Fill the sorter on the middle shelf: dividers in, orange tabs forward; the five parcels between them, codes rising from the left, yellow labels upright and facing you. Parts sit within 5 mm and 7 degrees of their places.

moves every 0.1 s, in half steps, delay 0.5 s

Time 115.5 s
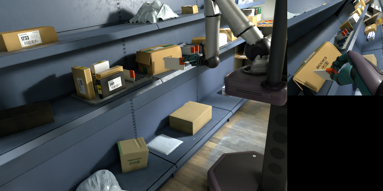C523 R559585596417522551552499585006t515537624i524558625m506558625r490543556l478542550e584490541

R590496594500514500500e533506537
R569494596500512500500e525506529
R552494598499510497500e518508524
R531494607e515508523
R516494616497504497500e510512523
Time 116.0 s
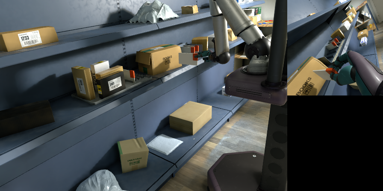C523 R583585612423522559561500579006t515537624i524558625m506558625r490543556l478542550e593491552

R500494625e505518526
R489494631497500497500e502522529
R479494636e499528534
R475494639497498497500e498534538
R470494641497498497500t504521492i498489496e496538542
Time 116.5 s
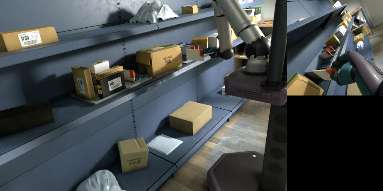C523 R595584633427523564566500575006t515537624i524558625m506558625r490543556l478542550e597493557

R468494640497498497500e497544546
R467496638495498496500e500550549
R466498629495498496500e502552548
R472500607497498497500e503548542
R478500582497498497500e502540533
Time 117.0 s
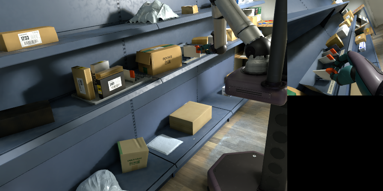C523 R592584660427526563565500576006t515537624i524558625m506558625r490543556l478542550e597499565

R487500549
hold
hold
hold
hold
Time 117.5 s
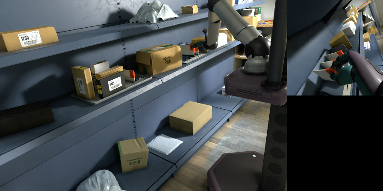C523 R586584686426529561564500577006t516537624i524558625m506557625r490543556l478542550e598508574

hold
hold
R499496497
R497496497
hold
hold
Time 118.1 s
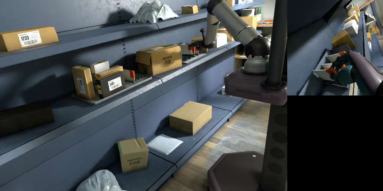C523 R584584691426531560563500577006t516537624i524558625m506557625r490543556l478542550e598510575

hold
R497506497504496501500
R493516495506494500500
R493526495
R494528498504496501500
R498520499
R501510498
Rt502521492i497488495
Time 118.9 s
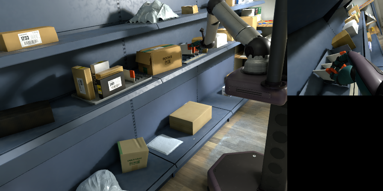C523 R584584690426530560563500578006t516537624i524558625m506557625r490543556l478542550e598511575

hold
R501500498
hold
hold
R498504499504500501500
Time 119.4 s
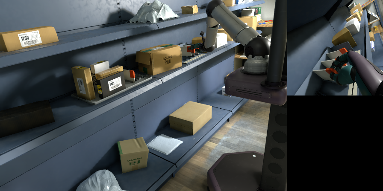C523 R583589690424528559561499579006t516537624i524558625m506557625r490543556l478542550e597514577

R497510501505498504500
R497516501508498507500
R499518502508500507500
R500518500508500507500
R501516498
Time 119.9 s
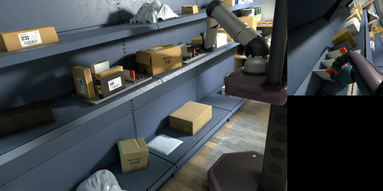C523 R583589690424528559561499579006t515537624i523558625m506557625r490543556l478542550e597514577

R501510498503500503500
hold
hold
hold
Rt501511496i499494498m500495498
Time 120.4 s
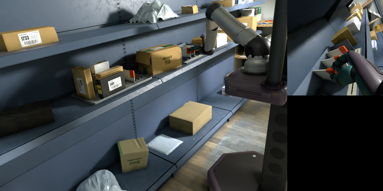C523 R582592691423522560561498580006t515537624i523558625m506557625r490543556l478542550e597519580

Rt500499500i500499500m500499500
Rt500498500i500502500m500502500
Rt500496500i500504500m500504500
Rt500494500i500507500m500507500r500499502l500499501
Rr500497503l501498505
Rt500497500i501502500m500502500r500498506l500498504
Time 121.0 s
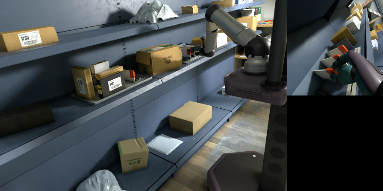C523 R582593691423521560561498579006t515537624i523558625m506558625r490543556l478542550e597520581

Rr500499504l501498506
Rr500500503
Rr500500502l501500504
Rr500500502l500500502
Rr500500502l500500502
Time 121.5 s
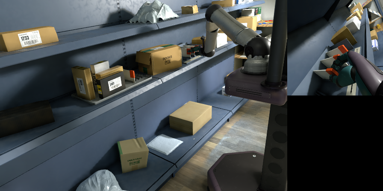C523 R582593691423521560561498579020t515529625i523565625m506564625r490541558l478540553e597520581

Rr500500502
Rr500500502
Rr500500502
hold
R501498496
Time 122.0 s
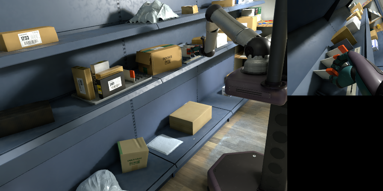C523 R582593691423521560561498579019t515529625i524564625m506563625r490540564l478539559e597520581

R515494484
R528490472
R529488453
R518492438e492470477
R495496414500502500500
R476498393
R461498377500504500500
R451498369
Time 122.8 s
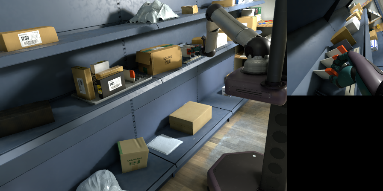C523 R585593688423521560561497579019t515529625i524564625m506563625r490540566l478539560e598517580

R444498366e453460438
R437498365500502500500
R432498368500502500500
R426500372498504499500
R417500379
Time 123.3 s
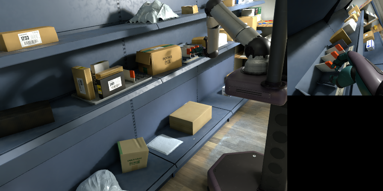C523 R582592670424521561562498578019t515529625i524564625m506563625r490540566l478539560e592509571

R405500387
R396500394e450488431
R391500401498502499500e451492429
R387498406e453494430
R386498408498502499500
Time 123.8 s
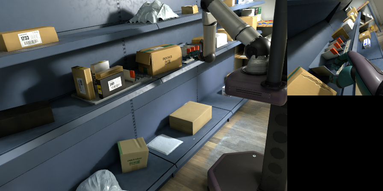C523 R569592644425522563564498577019t515529625i524564625m506563625r490540566l478539560e583502558

R385498409
R385500409498502499500
R386500408
R386500408498502499500
R386500408
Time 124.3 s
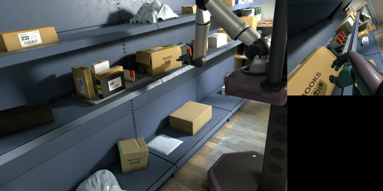C523 R547592623426523563565498576019t515529625i524564625m506563625r490540566l478539560e574500544

R387498410498502499500
R387498410
R387498410498502499500
R386500408
R385498409498502499500
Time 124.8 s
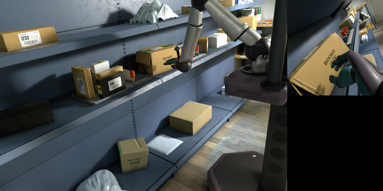C523 R524592605427524564566498575019t515529625i524564625m506563625r490540566l478539560e567501533

R389498411
R396498416
R414498429
R435498446498500499500
R461498467
